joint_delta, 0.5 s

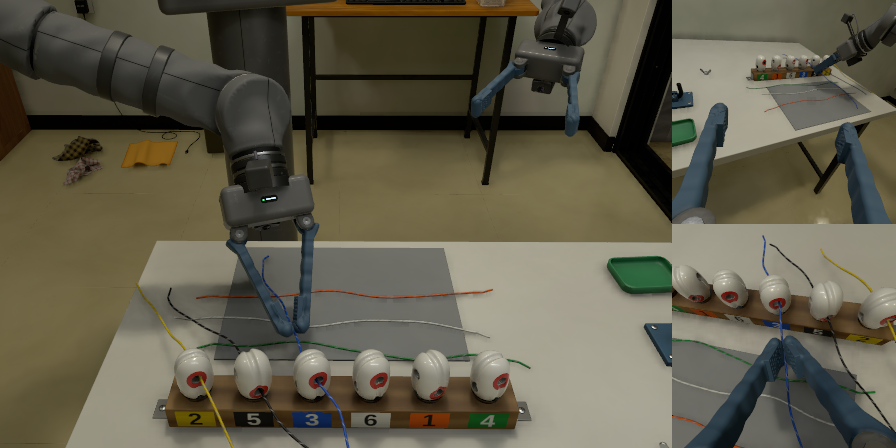R joints 79 24 -105 93 55 -73 -72, 670 -72 59, 66 3 -75, 4 -100 0, 0. L joints 112 101 -146 119 0 24 -132, 444 334 161, 68 -68 -27, -71 -71 0, 124. Camera 1130 -154 520, -79 23 -57, 28 96 0

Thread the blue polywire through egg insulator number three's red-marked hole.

R516484508425539571394500 L501500499500500500499500
